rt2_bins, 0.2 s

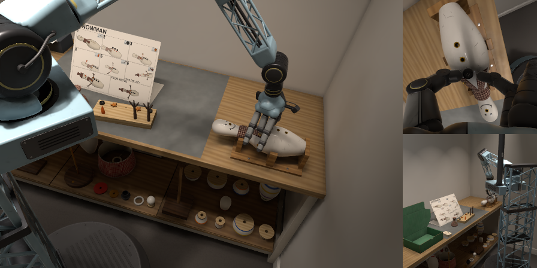R 819 -156 151, 16 -11 -98, -97 -23 -13, 28, tips 0 -27 157, 30 122 160, 0 24 160, -30 122 160. Base. Camera 23 -619 961, 48 51 -71, 79 -61 10

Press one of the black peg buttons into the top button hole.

0 128 128 129 128 128 128 208 128 128 128 128 128 128 128 128 128 128 128 128 128 128 128
